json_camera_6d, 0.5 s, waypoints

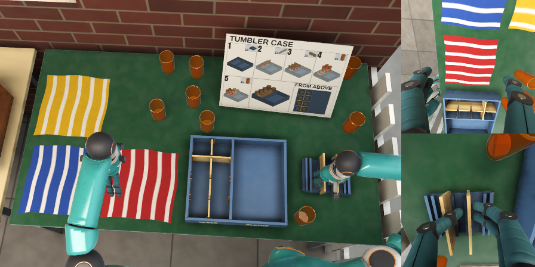R 424 165 1418, 0 34 94, -100 -6 2, 17, tips 0 -18 145, 12 16 146, -12 17 147. L -252 110 1272, 0 34 94, 5 -94 34, 126, tips 0 75 145, 12 -74 147, -12 -74 147. Base. Camera 1461, -1 -34 -94
{"right": {"position": [0.424, 0.165, 1.418], "rotation": [-0.062, 0.937, -0.344, -0.998, -0.059, 0.021], "gripper": 0.017, "thumb": [0.000, -0.018, 0.145], "index": [0.012, 0.016, 0.146], "middle": [-0.012, 0.017, 0.147]}, "left": {"position": [-0.252, 0.110, 1.272], "rotation": [-0.999, -0.047, 0.020, 0.051, -0.939, 0.339], "gripper": 0.126, "thumb": [0.000, 0.075, 0.145], "index": [0.012, -0.074, 0.147], "middle": [-0.012, -0.074, 0.147]}, "base": [0.000, 0.000, 0.000]}

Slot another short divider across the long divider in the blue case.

{"right": {"position": [0.425, 0.165, 1.419], "rotation": [-0.062, 0.937, -0.344, -0.998, -0.058, 0.020], "gripper": 0.008, "thumb": [0.000, -0.014, 0.145], "index": [0.012, 0.012, 0.146], "middle": [-0.012, 0.012, 0.147]}, "left": {"position": [-0.252, 0.110, 1.272], "rotation": [-0.999, -0.047, 0.020, 0.051, -0.939, 0.339], "gripper": 0.126, "thumb": [0.000, 0.075, 0.145], "index": [0.012, -0.074, 0.147], "middle": [-0.012, -0.074, 0.147]}, "base": [0.000, 0.000, 0.000]}
